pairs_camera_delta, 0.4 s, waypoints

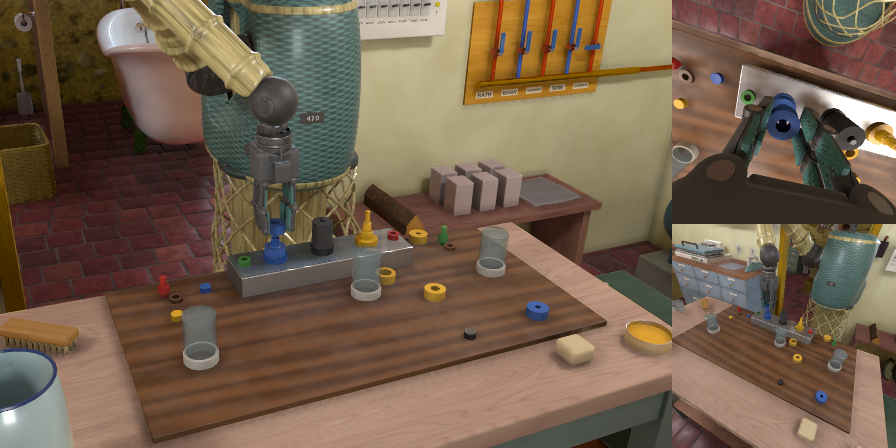R -116 -8 1407, -2 91 42, 91 -15 38, 36. Camera 731, 3 -91 -42

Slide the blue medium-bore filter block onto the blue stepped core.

position x=+0 y=+9 z=+5 rotation rx=-0.1 ry=+0.0 rz=+0.0 grip=-6
